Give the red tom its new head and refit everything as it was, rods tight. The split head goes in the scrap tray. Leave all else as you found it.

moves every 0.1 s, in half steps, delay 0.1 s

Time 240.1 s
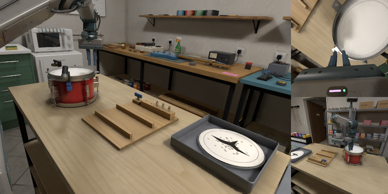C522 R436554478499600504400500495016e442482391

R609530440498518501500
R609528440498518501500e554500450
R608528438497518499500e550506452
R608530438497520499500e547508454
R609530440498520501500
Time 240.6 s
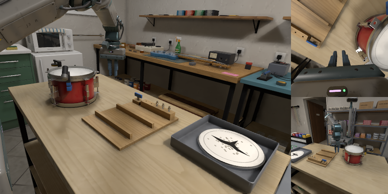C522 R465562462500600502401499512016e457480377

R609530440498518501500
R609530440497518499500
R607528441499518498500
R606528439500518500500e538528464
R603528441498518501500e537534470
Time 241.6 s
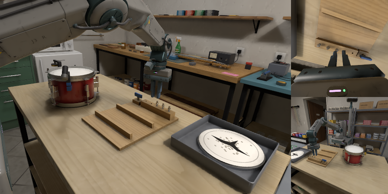C522 R515576435499600500409499541016e474492361

Re500502500
hold
hold
R500500500
R500502500
R500512500
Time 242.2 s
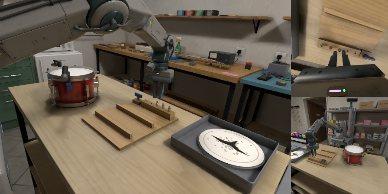C522 R516576434500600500409500541016e475493360

R500522500
R498526501
R498520501
R500512500
hold
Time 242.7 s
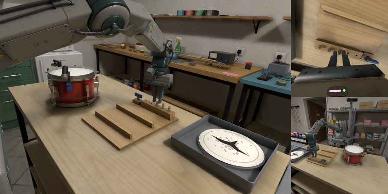C522 R516581434500600500409500541016e476495361

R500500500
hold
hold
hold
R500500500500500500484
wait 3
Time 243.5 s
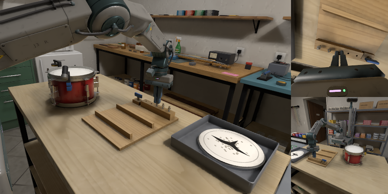C522 R516581434500600500409500541005e476495361

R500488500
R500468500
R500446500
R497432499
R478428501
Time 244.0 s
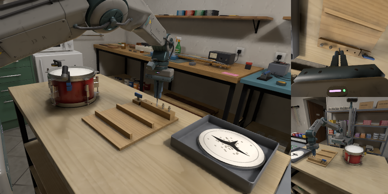C522 R516573434500600500409500541006e475492361

R450428501
R419438503e474436477
R395450503
R385460504
R378462504
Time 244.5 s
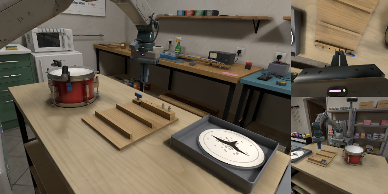C522 R497557435501600500409501541005e468476356

R378462504501498502500
R378462504
R380462503e453454494
R379462506e454458497
R381462505499498503500
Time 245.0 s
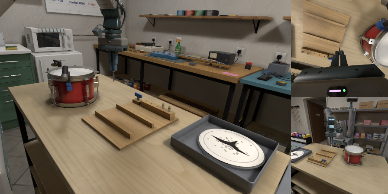C522 R464547436501600500409500540005e454460353

R381462505
R378462504
R378462504
R380462503500498500500e449474504
R380462503e453480504
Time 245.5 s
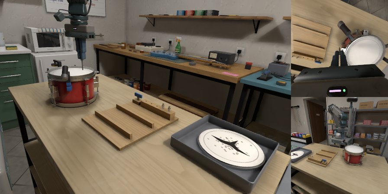C522 R431537437500600500408500540005e439450354

R381464505
R383466504
R400488503
R430526502
R463554502
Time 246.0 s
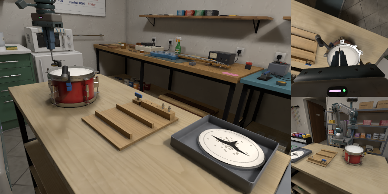C522 R402531437501600500408500539005e427445356

R487564501
R497558499
R502550499e517516521
R502534499
hold
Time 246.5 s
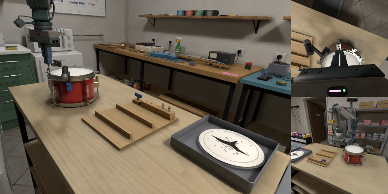C522 R399546437500600500408500539005e428449363

R499502498500498500500
hold
hold
R504512500
R504522500498502501500
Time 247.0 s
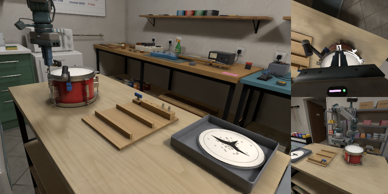C522 R399547437500600500408500538005e429449364

R504522500
R502516499
R499510498
hold
hold
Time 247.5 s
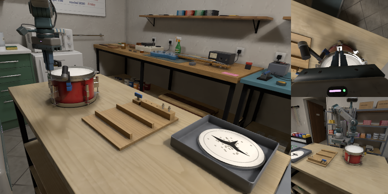C522 R400551437499600499408500539005e430451366

hold
hold
hold
R501498502
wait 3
R502516499
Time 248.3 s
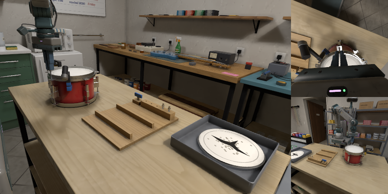C522 R400551438499600499408500539005e430451366

R502532499
R500540500
R497534499
R499520498
hold
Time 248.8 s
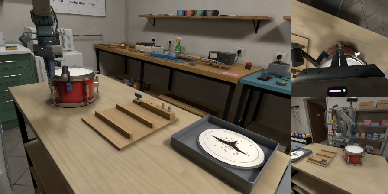C522 R400559437500600499408500539005e431454370

hold
hold
R500500500500500500515
R500500500500500500511
hold
hold
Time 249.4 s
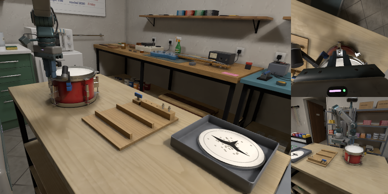C522 R400559437499600499408500539018e431454370

R500488500
R500466500
R500440500e496482473
R500422500e493478466
R504412500e489476463
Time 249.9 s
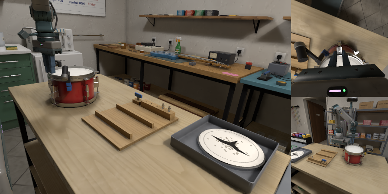C522 R400552437499600499408500539016e430452367

R506410499
R531432496500504500500
R574474494500510500500
R610514490498516501500
R624536490500518500500
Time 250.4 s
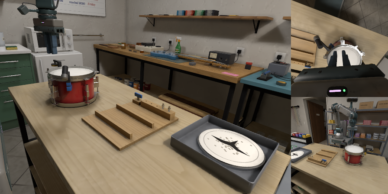C522 R407534437500600500409500542016e429446357

R624544490500518500500e550520490
R621546489500518500500e554524492
R626546490499518498500e552526493
R624544490501518497500
R623544489502518499500
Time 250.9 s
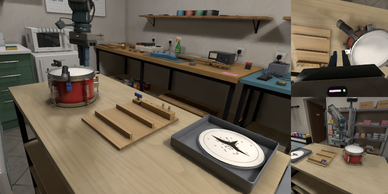C522 R441545435499600499418500557016e442452354

R623546489500516500500
R623546489499516498500
R623546489501518497500
R621544489502518499500e555552500
R623544489502518499500e556558502
